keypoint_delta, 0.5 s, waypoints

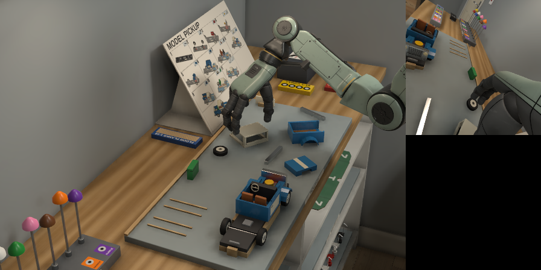R 115 839 1528, -2 100 0, -85 -2 -53, 92, tips 20 -1 149, 31 110 150, 8 110 149, -13 48 80. Camera 937, -1 50 87, 100 2 0

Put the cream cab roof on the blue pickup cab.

R501505539505497492506501508t500502500i500501500m500501499r500500500
